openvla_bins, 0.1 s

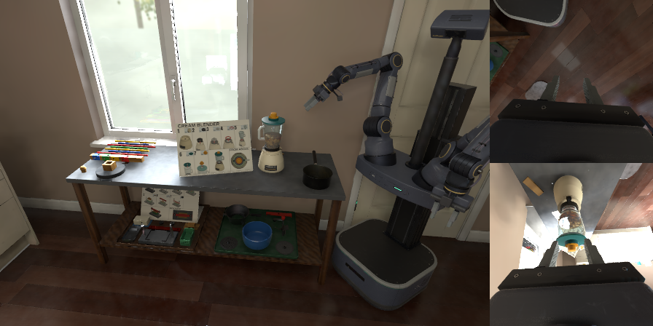R 328 -296 1450, -67 63 39, -6 48 -88, 50. L 721 207 1010, -3 89 46, 57 39 -72, 46. Base. Camera 811, 0 -88 -48

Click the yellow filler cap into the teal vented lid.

done
